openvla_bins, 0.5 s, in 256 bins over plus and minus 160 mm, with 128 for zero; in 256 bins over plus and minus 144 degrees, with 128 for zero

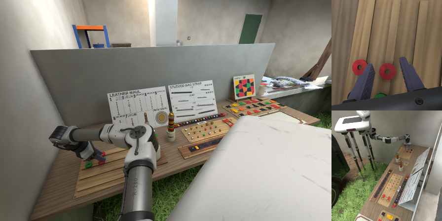R -337 239 685, 36 62 70, 64 37 -67, 44. Base. Head -51 30. Camera 1392, 0 -87 -50

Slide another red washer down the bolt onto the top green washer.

123 131 130 128 128 128 102 128 128 128 128 128
